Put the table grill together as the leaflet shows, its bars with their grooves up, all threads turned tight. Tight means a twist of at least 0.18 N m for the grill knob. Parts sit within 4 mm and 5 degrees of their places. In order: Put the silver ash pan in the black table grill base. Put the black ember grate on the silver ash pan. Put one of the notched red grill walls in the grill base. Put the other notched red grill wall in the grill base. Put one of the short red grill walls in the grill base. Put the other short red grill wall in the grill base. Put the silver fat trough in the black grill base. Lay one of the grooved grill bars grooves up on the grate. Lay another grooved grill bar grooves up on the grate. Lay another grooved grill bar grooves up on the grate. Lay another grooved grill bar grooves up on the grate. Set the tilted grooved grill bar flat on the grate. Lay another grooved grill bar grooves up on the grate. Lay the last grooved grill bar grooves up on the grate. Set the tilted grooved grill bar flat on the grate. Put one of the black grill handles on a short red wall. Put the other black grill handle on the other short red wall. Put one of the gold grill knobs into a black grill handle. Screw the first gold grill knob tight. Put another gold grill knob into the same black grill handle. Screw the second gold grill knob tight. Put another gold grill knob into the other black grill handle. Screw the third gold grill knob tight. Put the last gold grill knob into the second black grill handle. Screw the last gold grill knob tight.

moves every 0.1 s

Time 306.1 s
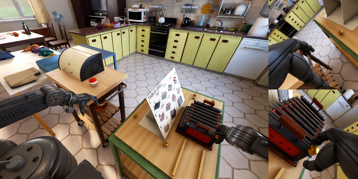C539 R605630317502600504557496582040t513516604i521568606m506568606r492534556l482533550e618564228 L441610349507599508442510419077t513505604i520416605m505416605r491466555l482467550e384558264 E536538

R525500507i499495500m498494499
R512499524i499494500m499499500
R490499532i500498500m500501500e486502531
R472500520e488500526
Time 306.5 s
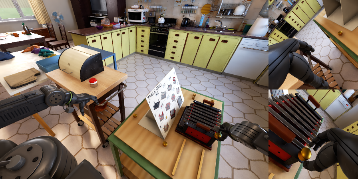C539 R609631323501600503558497582037t510514604i520563606m505563605r492534556l482533550e616565233 L440610349506599508442510419077t513505604i520416605m505416605r491466555l482467550e384558265 E536538

R465499498i500501500
R476499482t507506500
R497499476
R515500477t501500500
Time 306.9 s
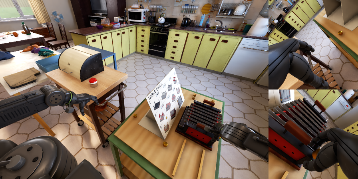C539 R601631320502600504558496582037t513515604i520564606m506566606r492534556l482533550e616565232 L441610349507599508442510419077t513505604i520416605m505416605r491466555l482467550e385558264 E536538

R524500478
R526500489t499500500m499493499
R525500507i499495499m500494499
R511500524i499493499m500498500e491498523
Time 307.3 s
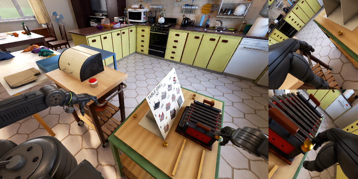C539 R609631317501600503558496582036t513515604i520565606m505563605r492534556l482533550e618565227 L440610349506599508442510419077t513505604i520416605m505416605r491466555l482467550e384558265 E536538

R489499532i500498500m500501500
R472499521m500501500
R466498498t503501500i500501500
R476499482t507506500
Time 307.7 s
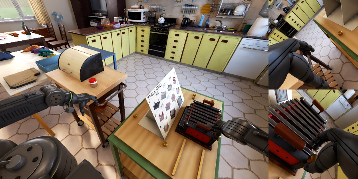C539 R603631324502600503558497582038t511513604i520563605m505564605r492534556l482533550e614565235 L440610349506599508442510419077t513505604i520416605m505416605r491466555l482467550e384558265 E536538

R497499475
R515500477t500501500
R525500478
R526501489m498493499e506495486
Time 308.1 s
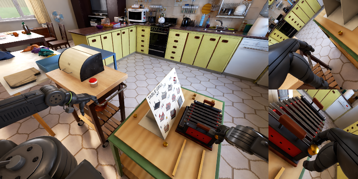C539 R605631317502600504557496582040t513515604i521568605m506568606r492534556l482533550e618565228 L441610349507599508442510419077t513505604i520416605m505416605r491466555l482467550e384558264 E536538

R525500507i498495500m499494499
R511499524i498493500m500499500
R489499532i500498500
R472500520
